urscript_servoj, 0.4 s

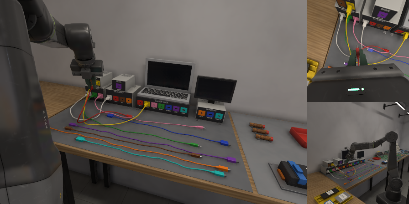R joints -48 18 83 -5 54 12, 468 339 157, 34 28 -90, 63 -78 0, 10. Torso joints 312. Base. Camera 27 -227 392, 79 46 -40, 53 -85 6
servoj([-0.8449, 0.3062, 1.4487, -0.0855, 0.9422, 0.2043])
rq_move(232)
set_torso([0.312])
set_base([0.000, 0.000, 0.0000])

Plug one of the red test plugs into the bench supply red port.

servoj([-0.7710, 0.5005, 1.4079, -0.1854, 0.8079, 0.4268])
rq_move(255)
set_base([0.000, 0.000, -0.0001])
